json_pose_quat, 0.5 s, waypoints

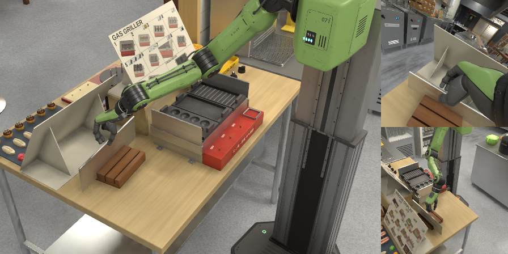R 516 -538 986, 16 0 -99, 29 -96 4, 15, tips 15 32 124, 24 62 125, 6 62 125, -10 40 65. Base. Camera 1300 521 2008, -61 -52 -60, -65 76 0
{"arm": {"position": [0.516, -0.538, 0.986], "rotation": [0.010, 0.986, 0.147, 0.078], "gripper": 0.015, "thumb": [0.015, 0.032, 0.124], "index": [0.024, 0.062, 0.125], "middle": [0.006, 0.062, 0.125], "ring": [-0.010, 0.040, 0.065]}, "base": [0.000, 0.000, 0.000]}

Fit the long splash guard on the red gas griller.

{"arm": {"position": [0.518, -0.535, 0.986], "rotation": [0.009, 0.985, 0.152, 0.080], "gripper": 0.014, "ring": [-0.010, 0.040, 0.066]}, "base": [0.001, 0.000, -0.088]}
